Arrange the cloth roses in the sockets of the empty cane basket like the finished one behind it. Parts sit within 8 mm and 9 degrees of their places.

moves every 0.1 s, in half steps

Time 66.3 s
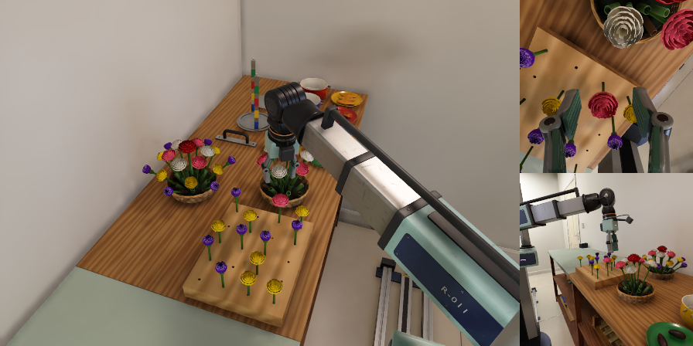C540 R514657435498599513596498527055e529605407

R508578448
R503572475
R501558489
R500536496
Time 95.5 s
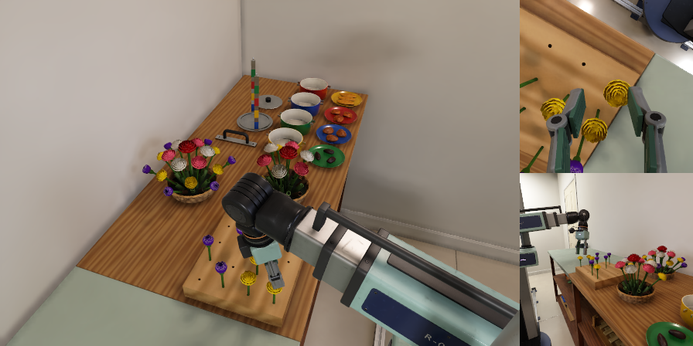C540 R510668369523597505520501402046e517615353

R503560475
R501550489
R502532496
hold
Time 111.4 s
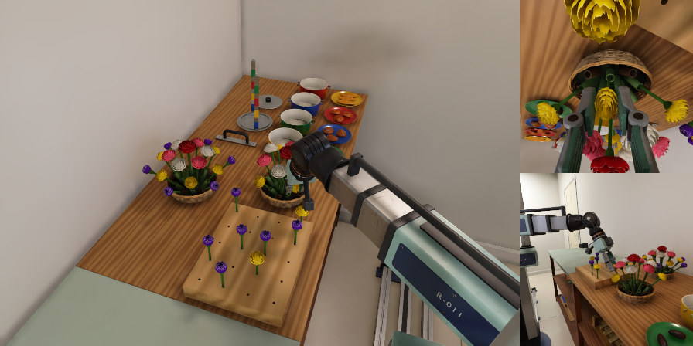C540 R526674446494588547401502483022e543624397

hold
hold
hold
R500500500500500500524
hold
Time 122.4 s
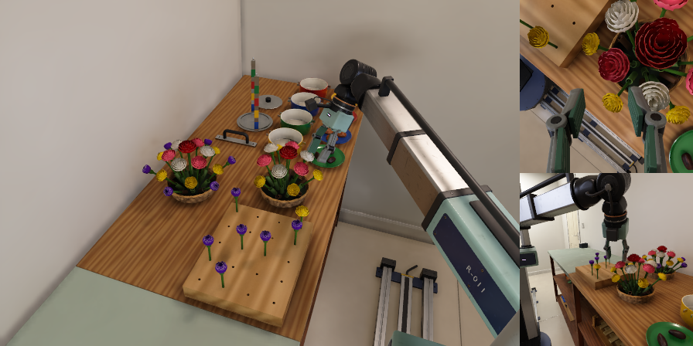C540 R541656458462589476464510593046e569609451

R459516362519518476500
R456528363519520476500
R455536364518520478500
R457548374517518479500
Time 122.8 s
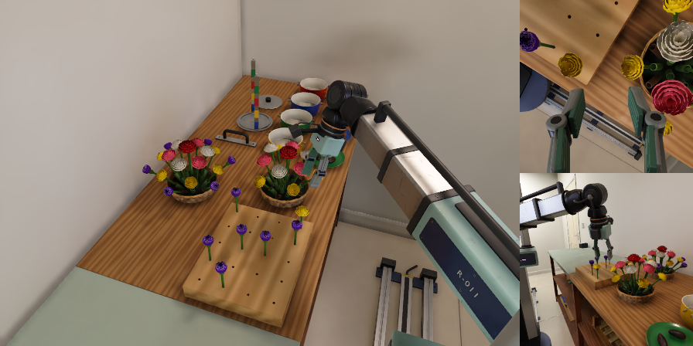C540 R534660437472595488475505597046e559609424

R462558390515516483500
R473568420
R483574449507506495500
R492566476
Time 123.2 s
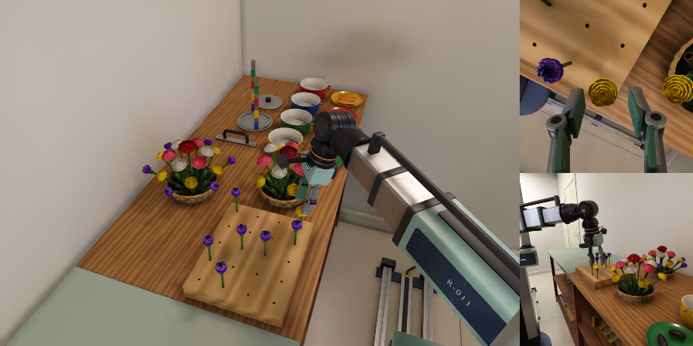C540 R530670424478597495481500598046e553616405

R496556489
R497534496
hold
R500506500
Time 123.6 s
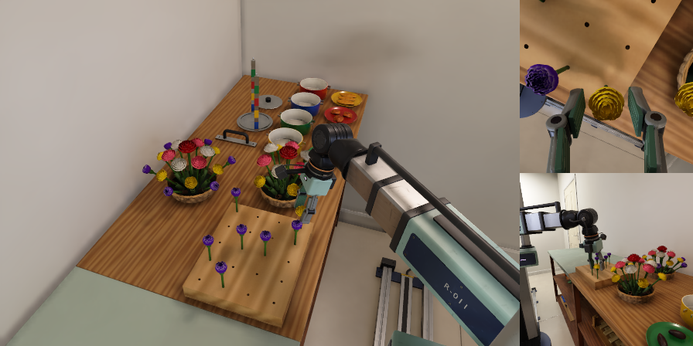C540 R529676424478597496481500598046e553622403

hold
hold
R500500500500500500475
hold
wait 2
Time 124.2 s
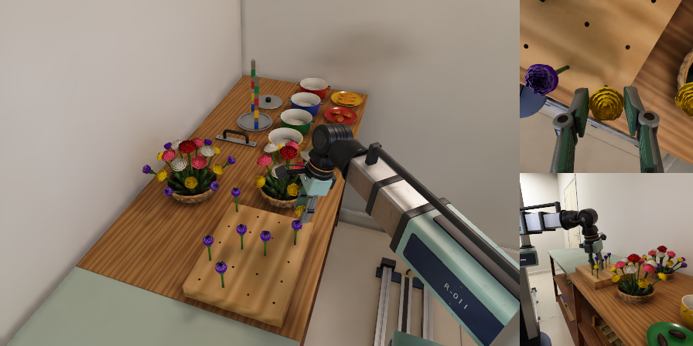C540 R529676424478597496481500598037e553622404

hold
hold
R500502500500500500491
hold
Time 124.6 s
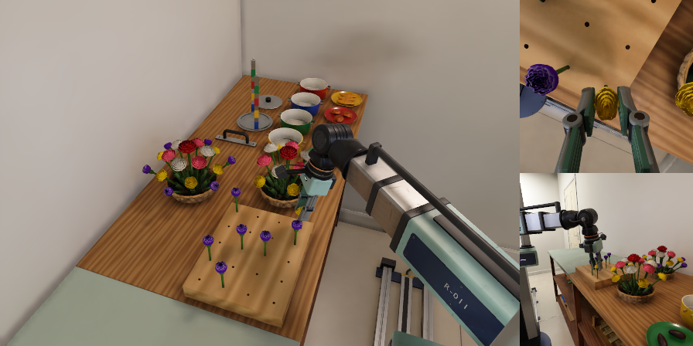C540 R529676424478597496481500598022e553622404

hold
hold
hold
hold
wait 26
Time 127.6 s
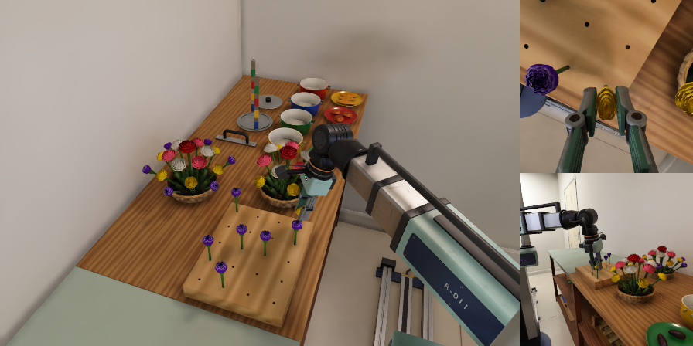C540 R529676424478597496481500598019e553622403

R500478500
R500452500
R496418503
R489398508499502497500
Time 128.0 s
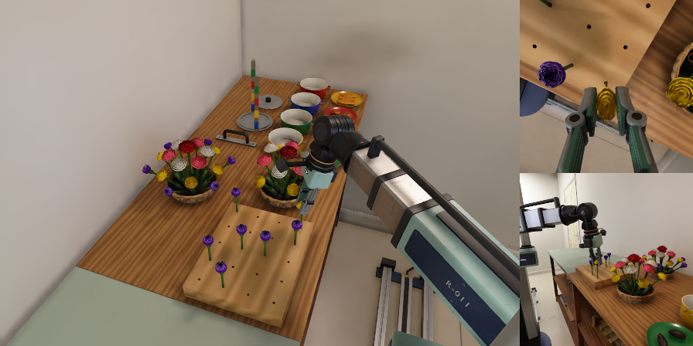C540 R529669424478597496481500598019e553617404

R466398528497506492500
R441408547496512485500
R416426568495520478500
R400438582494524472500
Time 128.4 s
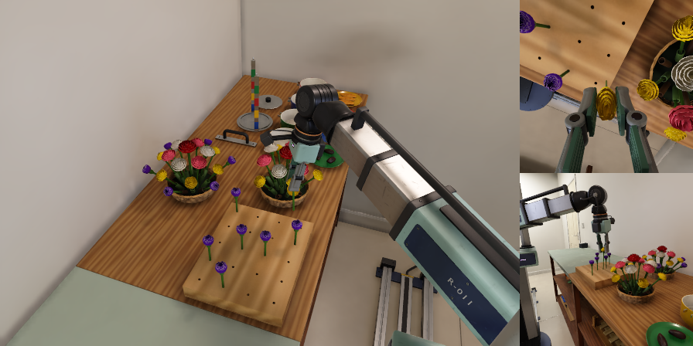C540 R521655431485599495488503599019e543604410

R392450589493528470500
R387456594493528468500
R386464596496528467500
R387470598499528466500
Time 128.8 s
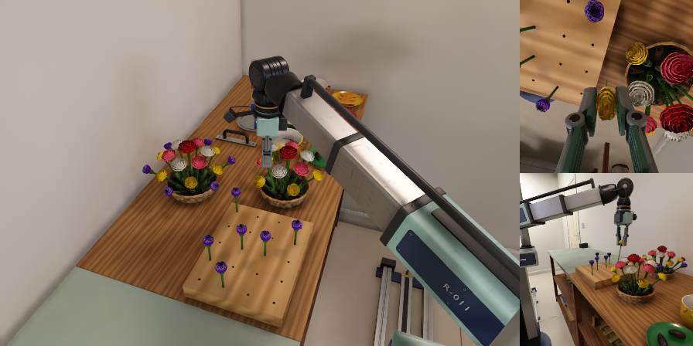C540 R506648443499600493501507600019e519596427

R390484602499528466500
R398500608501528467500
R415528614501528467500
R439552619502528468500
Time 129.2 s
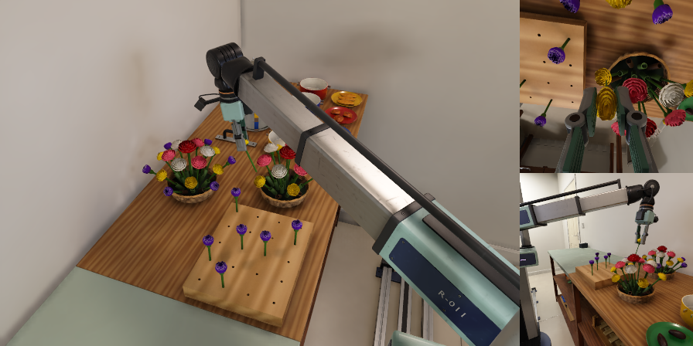C540 R488648462518598491520505598019e495596444

R473570618502526468500
R503578613504524469500
R527576587504518478500
R536568558503512486500
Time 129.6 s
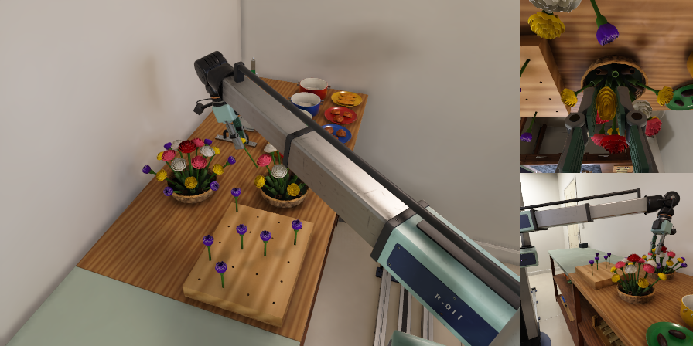C540 R488660478532594490532500595019e484607462

R530548530
R518526513502502496500
hold
hold
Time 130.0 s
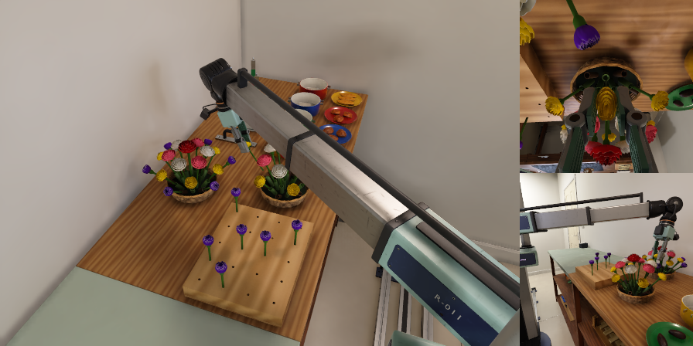C540 R491664481534594490533498594019e486613466

hold
R508514497
R516526495
R521534493
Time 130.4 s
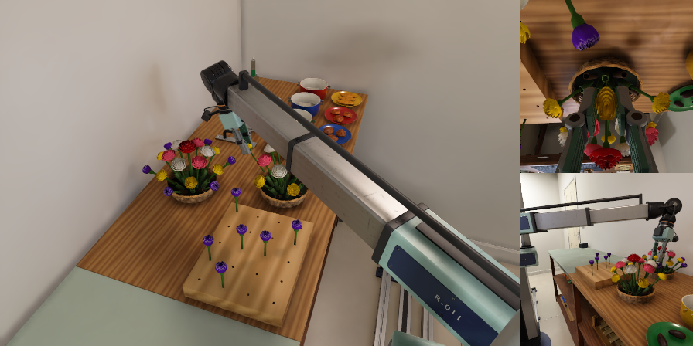C540 R492666480534594490533498594019e486614466

R521536493
R521534493
R521534493
R521532493
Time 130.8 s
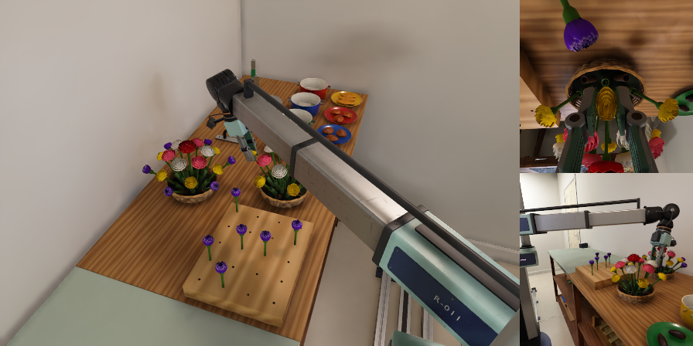C540 R495672479534594490533498594019e490619464

R519530494
R513522495
hold
hold
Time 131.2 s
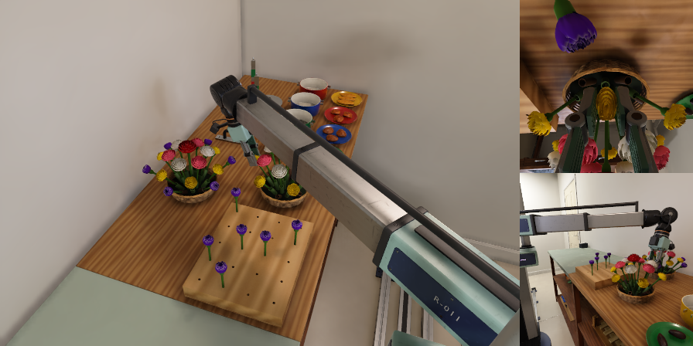C540 R498675478534594490533498594019e492622463

hold
hold
R500500500500500500523
hold
hold
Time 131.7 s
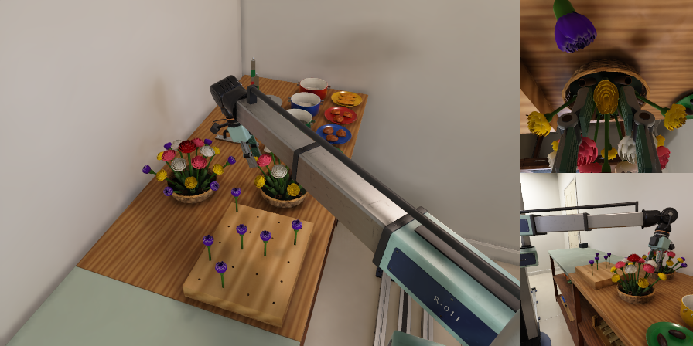C540 R498675478534594490533498594041e492623463

hold
hold
hold
R495490502
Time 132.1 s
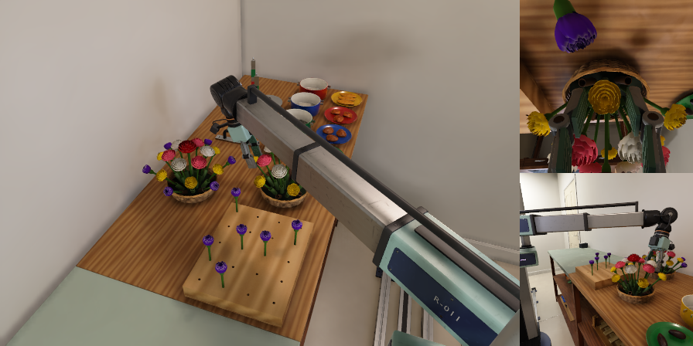C540 R498675478534594490533498594043e492623463

R484474505
R470458497499500502500
R460448476500498504500
R455450442502498510500
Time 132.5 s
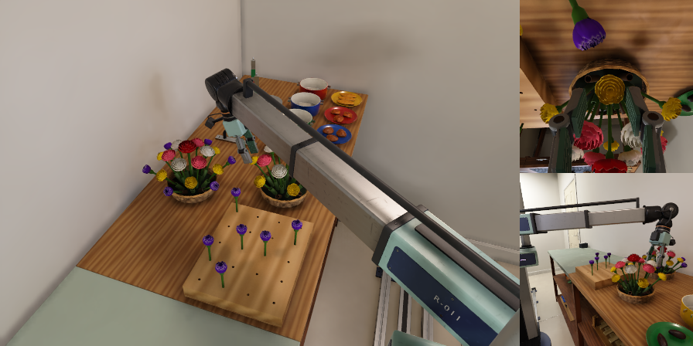C540 R493669477533594490533499594043e489618463

R454458408504496515500
R454468380505496522500
R458480363506494525500
R461486356506494528500
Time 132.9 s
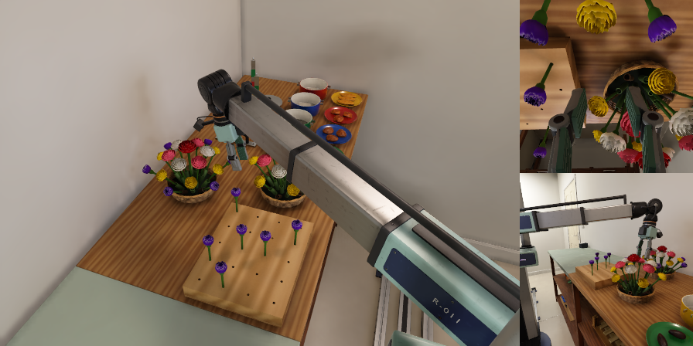C540 R486664460523597493531500595043e488612447

R462488354506494528500
R465490354506494528500
R465492354506496528500
R465494354506494529500
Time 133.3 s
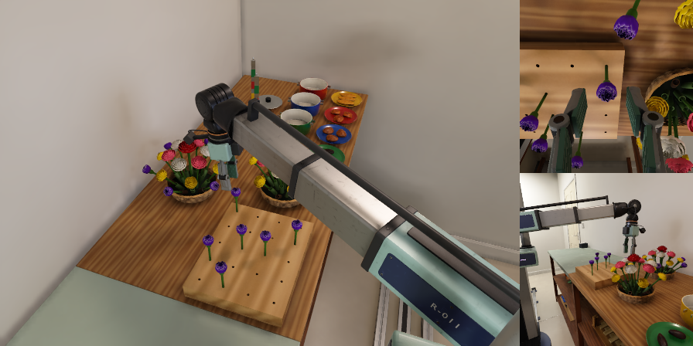C540 R481663437508600498528500596043e492609423

R465494354506494529500
R465496354506494528500
R467498354506494528500
R467506359507496526500
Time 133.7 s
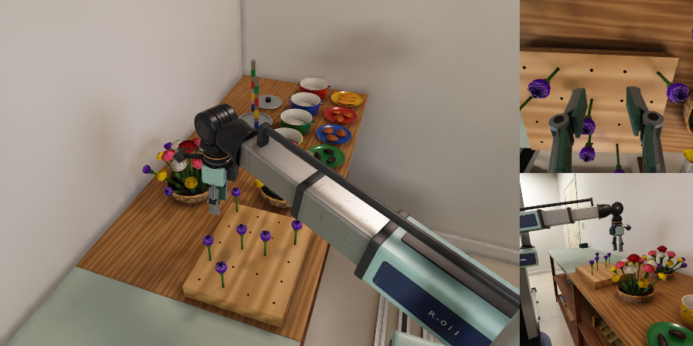C540 R475662414494600501524500597043e496608399

R469516367506496523500
R474530389505496518500
R481546421503498513500
R489554454
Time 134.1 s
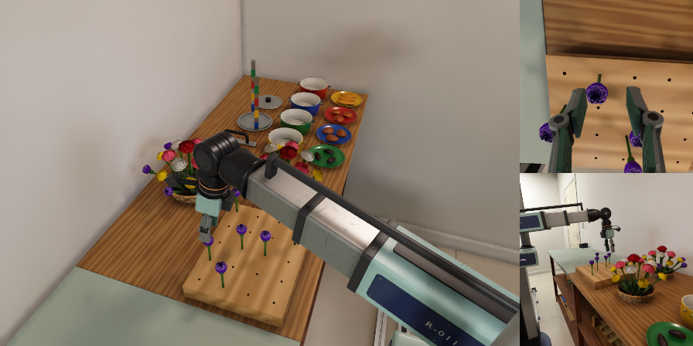C540 R472666399485599504523500597043e500612381

R495554478
R498542490
R500526496
hold
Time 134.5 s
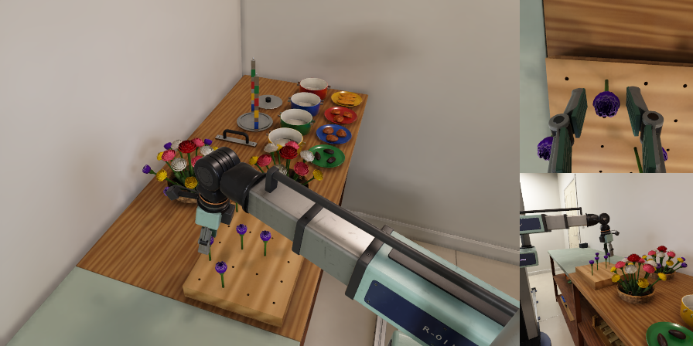C540 R471673396483598504523500597043e500619378

hold
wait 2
R500500500500500500473
hold
hold
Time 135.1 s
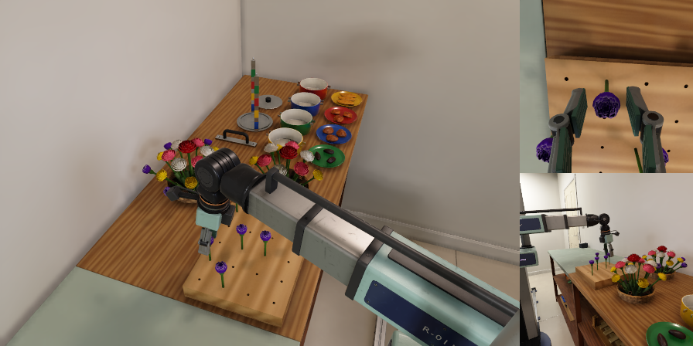C540 R471674396483598504523500597042e500619378

hold
hold
hold
R500500500500500500493
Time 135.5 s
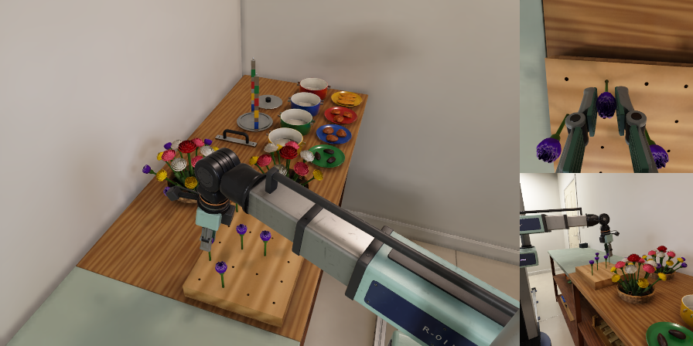C540 R471674396483598504523500597018e500619378

hold
hold
R500500500500500500492
hold
